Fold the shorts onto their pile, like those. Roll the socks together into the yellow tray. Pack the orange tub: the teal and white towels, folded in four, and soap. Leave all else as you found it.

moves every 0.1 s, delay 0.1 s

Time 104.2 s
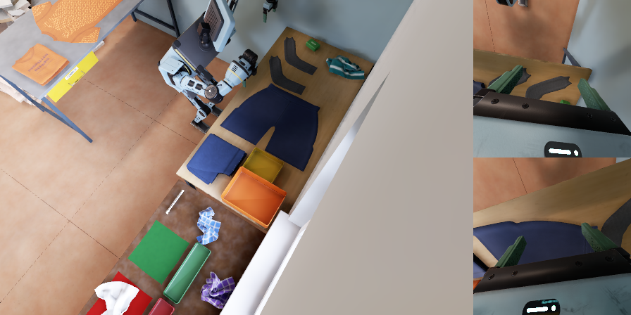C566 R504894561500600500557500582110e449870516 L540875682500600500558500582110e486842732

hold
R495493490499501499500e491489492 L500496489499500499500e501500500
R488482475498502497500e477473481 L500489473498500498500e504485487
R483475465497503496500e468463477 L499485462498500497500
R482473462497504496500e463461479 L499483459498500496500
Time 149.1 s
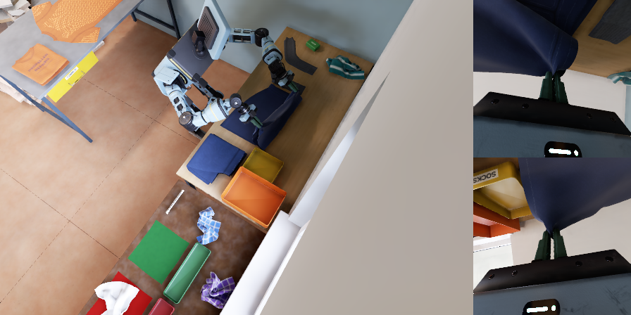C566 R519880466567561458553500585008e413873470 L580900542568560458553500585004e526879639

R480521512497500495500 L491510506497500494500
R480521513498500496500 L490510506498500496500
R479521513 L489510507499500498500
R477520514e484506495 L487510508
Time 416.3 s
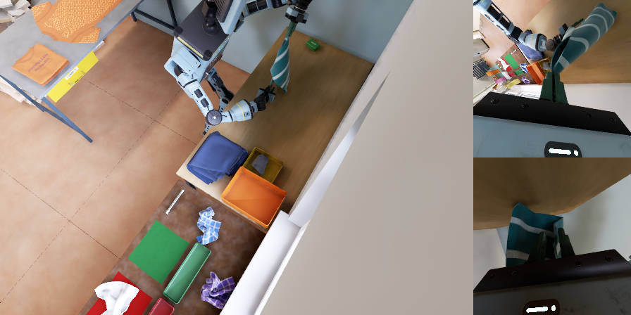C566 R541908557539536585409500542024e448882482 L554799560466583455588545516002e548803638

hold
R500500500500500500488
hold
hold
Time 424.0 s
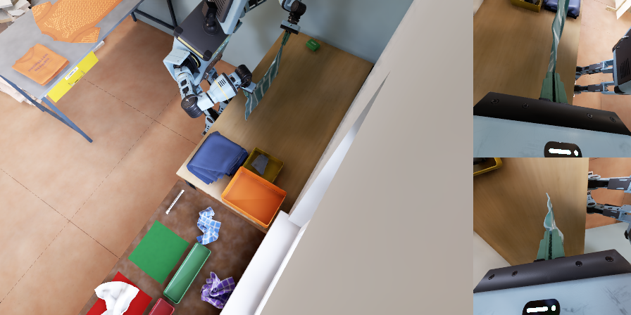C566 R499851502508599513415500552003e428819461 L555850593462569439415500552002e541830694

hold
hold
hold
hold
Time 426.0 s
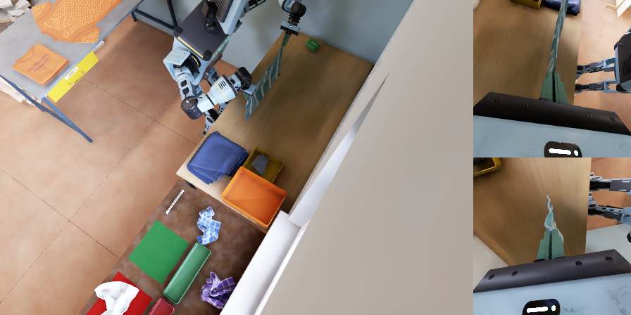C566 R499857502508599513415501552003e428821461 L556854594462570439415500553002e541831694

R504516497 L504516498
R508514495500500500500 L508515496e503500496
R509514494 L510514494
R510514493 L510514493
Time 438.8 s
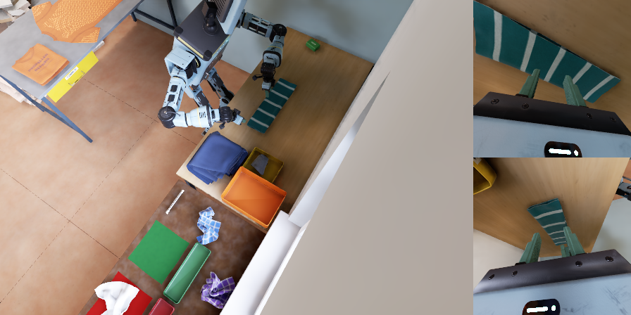C566 R491883480540584537422509563046e392839457 L534902538510599490537505593048e549853617

R500486494506500504500 L489501470509512494500
R500491496 L494499481505507496500
L498500495501502499503
hold
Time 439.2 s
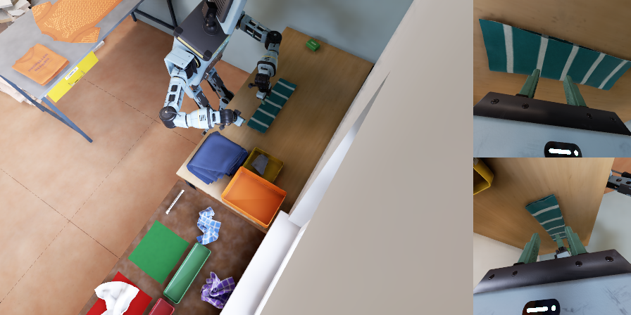C566 R491878478536583544422500563050e394838457 L530903526518598501551490586048e541849600

hold
L500500499500500500500
hold
hold
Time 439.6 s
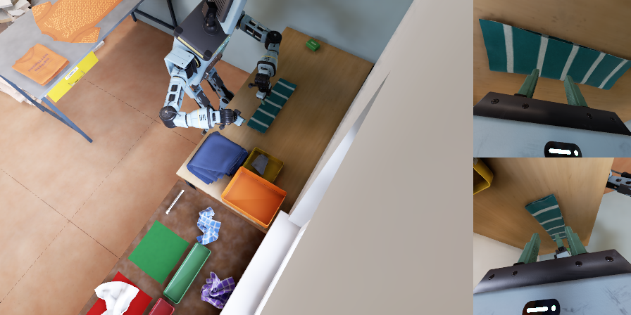C566 R491877478536583543422500563050e394838457 L530902526517598500551491586051e541849600

hold
hold
B501497500
B502490500
R500501499501500500500 B502483500
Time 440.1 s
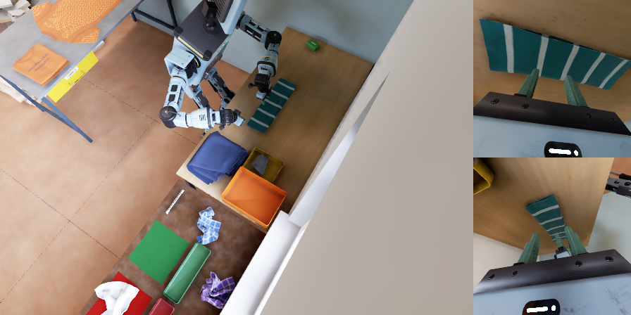C566 R491877478536583543422501563050e394839457 L530902526517598500551491586051e541849600

B503477500
B504473500
B504470499
B505467499
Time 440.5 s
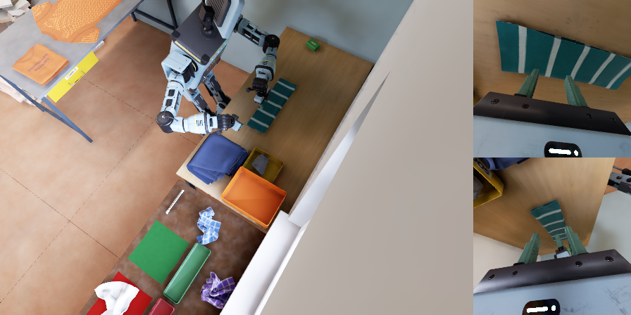C566 R487878469536582544422500563050e390839448 L526902517517598500551491585051e537849591

B505467500
B505468500
B504470500
B504474500
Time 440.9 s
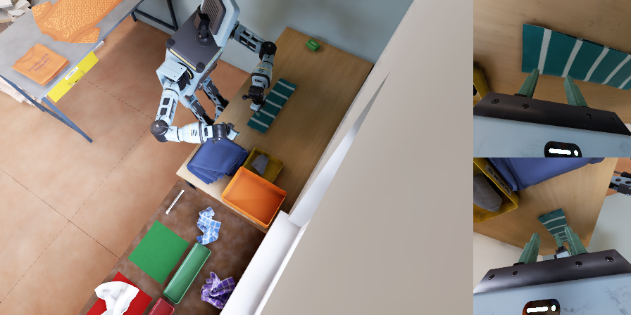C566 R481878455536582544422500563050e384839435 L520902503518598500551490585051e531849577

L500500501 B503480500
B502486500
B501492500
hold
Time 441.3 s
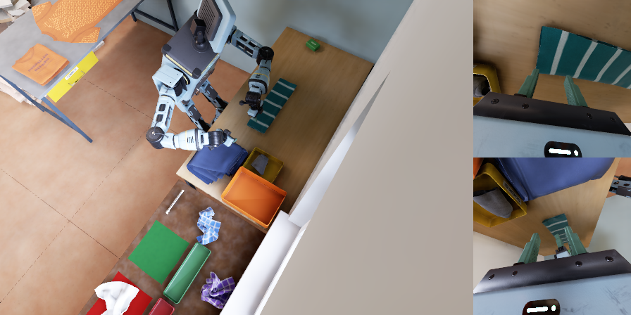C566 R477878446536582544422500563050e380839426 L516902494518598501551490585051e527849568

hold
hold
hold
hold
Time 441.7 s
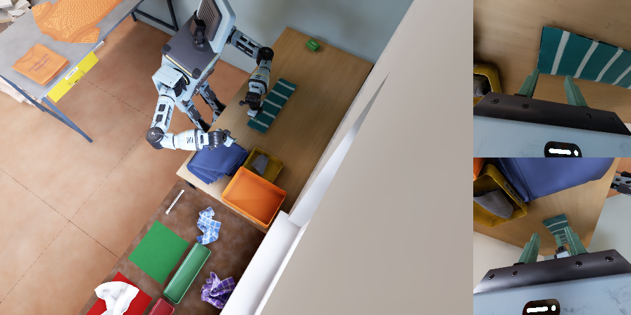C566 R477878446536582544422500563050e380839425 L516902494517598500551491585051e527849568

L499520496501500501500
L498539493502501502500
L497547492502501502500
L498544492501501502500
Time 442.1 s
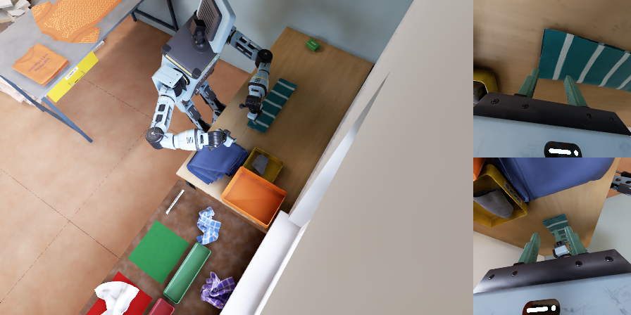C566 R477878446536582544422500563050e380839425 L515911492516599502552490585051e525854566

L499531496
L500518499
L500513500500500500500e498503498
L500512500
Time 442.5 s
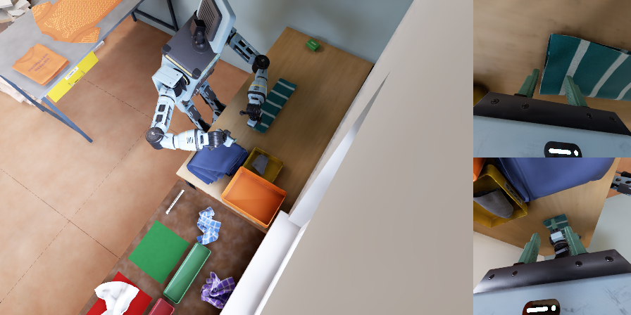C566 R477878446536582544422500563050e380839425 L515925490514599503553490584051e521862564

L500507500
hold
hold
hold
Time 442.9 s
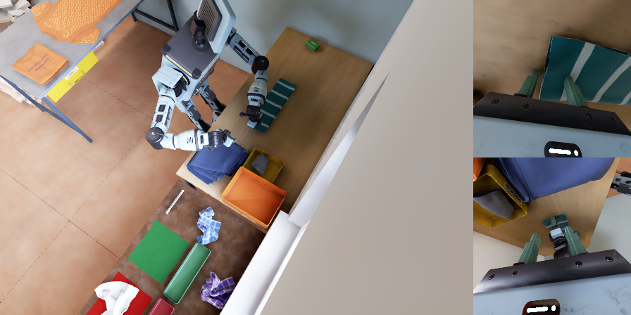C566 R477878446536582544422500563050e380839425 L514929490514599503553490584051e520863563

L501500500
L501501500
L501502501
L501502501
L501502500
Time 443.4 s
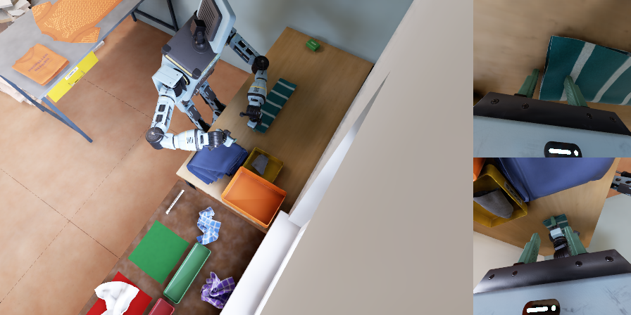C566 R477878446536582544422500563050e380839425 L515929490514599503553490584051e520863564

L501503500
L500503500
L500503500
hold
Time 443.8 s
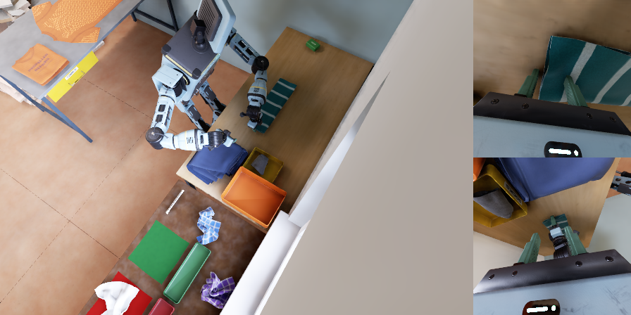C566 R477878446536582544422500563050e380839425 L515930490514599503553490584051e520863564

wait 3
L501502500500500500494
hold
L501502500501500499491
L500502500
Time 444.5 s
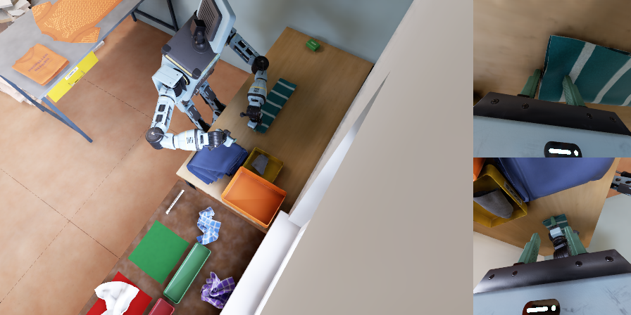C566 R477878446536582544422500563050e380839425 L515930490514599503553490584045e520863564

L500502500500500500493
L500503500500500500500
L499502500500500500496
hold
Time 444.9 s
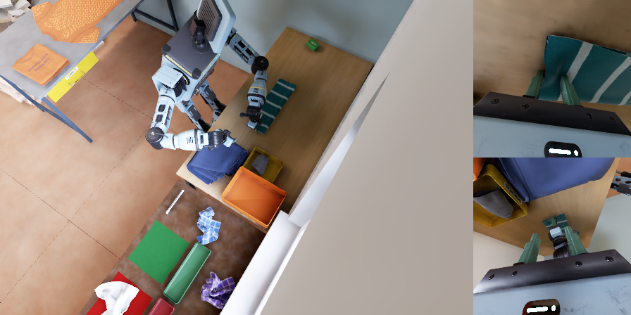C566 R477878446536582544422500563050e380839425 L515930490515599504552489584035e520863563

L499503499501500500495
hold
L499502499500501500495
hold
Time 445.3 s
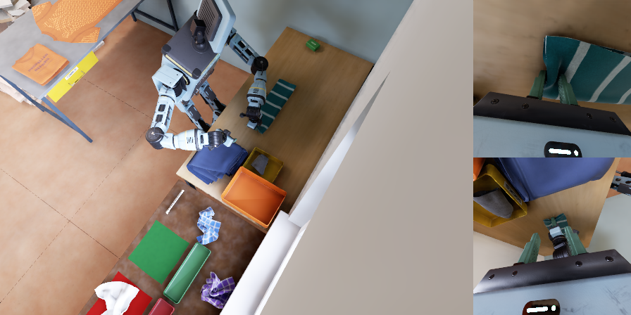C566 R477878446536582544422500563050e380839425 L515930490515599506552487584027e519863562

L500503500500500500495
hold
L499503499501500500494
hold
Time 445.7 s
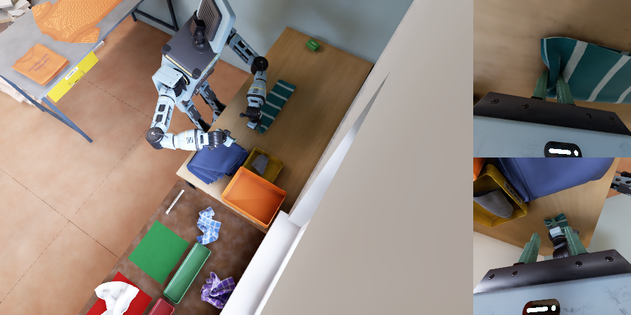C566 R477878446536582544422500563050e380839425 L515930490516599506552487584018e519863562

L499503500500500500495
L499502500500500499500
L499503500500500500494
L499503500500500500500
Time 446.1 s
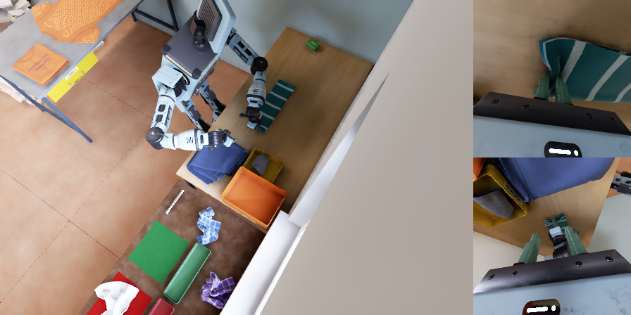C566 R477878446536582544422500563050e380839425 L515930490517598507552485584012e518863561

L500503500501500500495
L499503500501500500495
L499503499
hold
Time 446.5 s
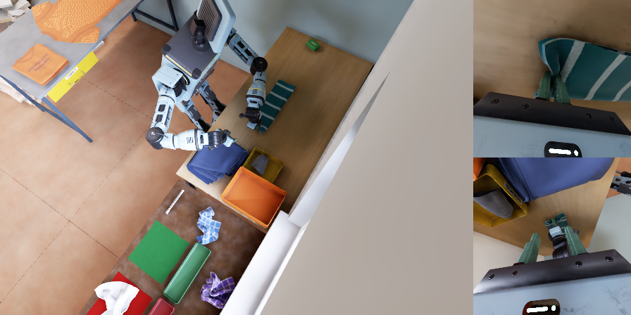C566 R477878446536582544422500563050e380839425 L515929490517598508552484584009e518862561

hold
hold
L499502500
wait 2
L502492503
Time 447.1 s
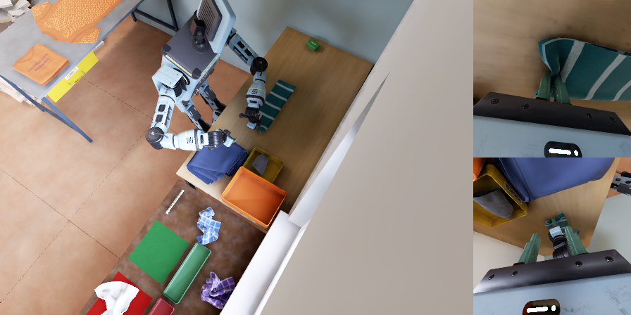C566 R477878446536582544422500563050e380839425 L515929490518598508552484584009e518862561

L505480507
L506475510500500501500
L506475510
L508476512499500501500
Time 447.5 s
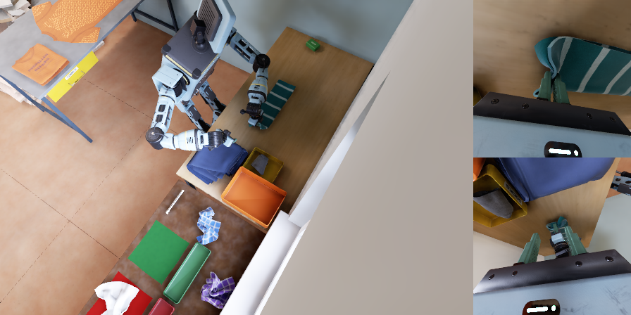C566 R477878446536582544422500563050e380839425 L517921493517598508552484584007e522859564

L509478515498500502500
L511479517498500502500e516488521
L511479517498500502500
L510479517498500501500
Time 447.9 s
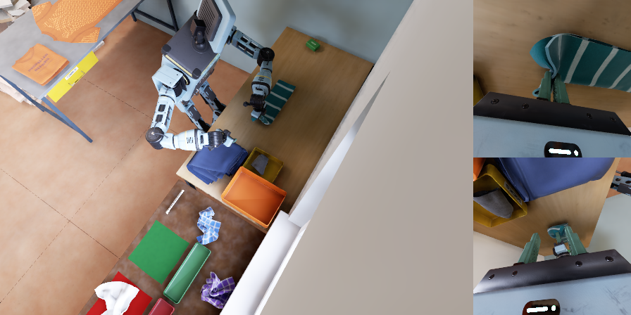C566 R477877446536582544422500563050e380839425 L522911500515599505553488584007e529855572

L510480517498500501500
L511479516498500502500
L511480517498500502500
L512484519497501502500
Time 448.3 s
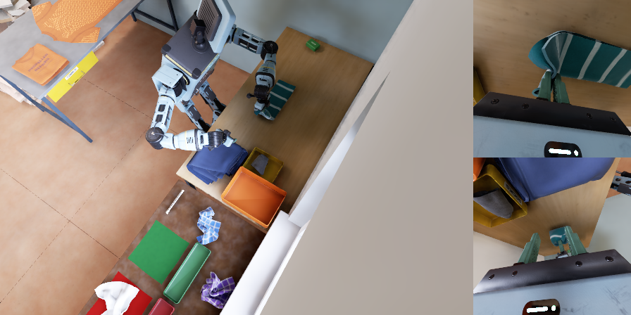C566 R477878446536582544422500563050e380839425 L526902507513599501553492585007e534851581

L514488522496501503500
L515490524495500504500
L515491524495500504500e509496534
L515490524495501503500
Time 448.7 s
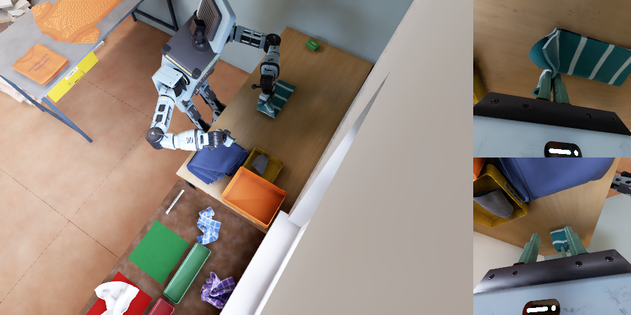C566 R477878446536582544422500563050e380839425 L533896517508600495554500584007e539849594

L515489524496501503500
L515489524495500503500
L515491523495500504500
L515498523494501504500
